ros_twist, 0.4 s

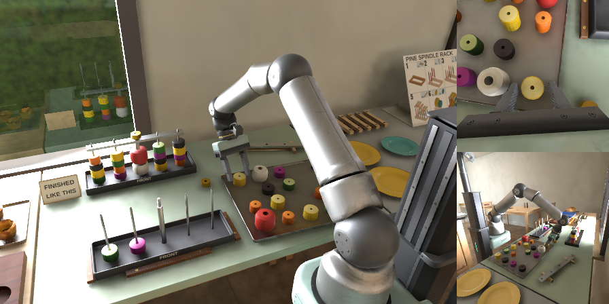R 88 -503 36, -9 50 -86, 99 17 0, 55. Base. Camera 467 358 718, -31 -79 -53, -93 36 1

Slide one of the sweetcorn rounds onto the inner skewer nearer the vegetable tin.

twist: {linear: {x: 0.000, y: 0.001, z: -0.023}, angular: {x: 0.00, y: 0.00, z: 0.00}}
gripper: {position: 0.055}
cmd_vel: {linear: {x: 0.000, y: 0.000}, angular: {z: 0.000}}
